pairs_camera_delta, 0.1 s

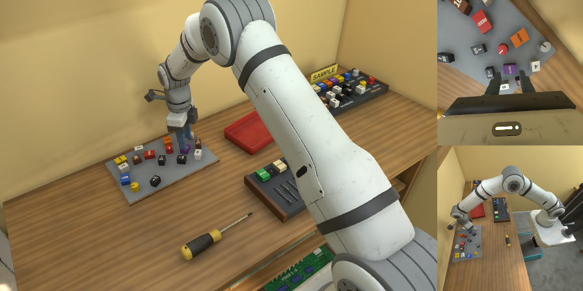R -100 -16 993, 6 75 66, 22 -66 72, 39. Base. Camera 1541, -6 -75 -66

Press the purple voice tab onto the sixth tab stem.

position x=-6 y=+0 z=+3 rotation rx=+0.0 ry=+0.5 rz=+0.5 | base forward=+0 left=+0 turn_left=+0.0
